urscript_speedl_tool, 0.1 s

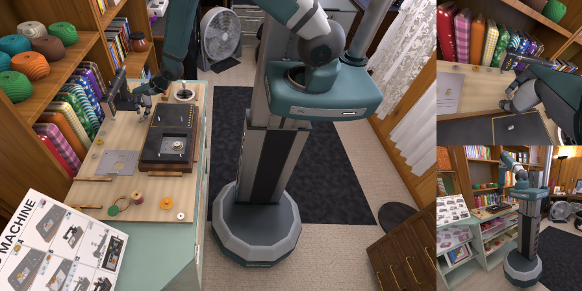R -279 615 700, -18 96 -23, -82 -1 57, 10, tips 15 29 124, 15 64 125, 6 43 74. Base. Camera 1606, 2 75 66, 100 -2 0

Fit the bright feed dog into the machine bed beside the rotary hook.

speedl(in_tool([-0.109, 0.186, 0.013, -0.12, 0.09, 0.40]), a=5)
rq_move(229)
set_thumb([0.000, 0.000, 0.000])
set_index([0.000, 0.000, 0.000])
set_middle([0.000, 0.000, 0.000])
set_base([0.000, 0.000, 0.00])
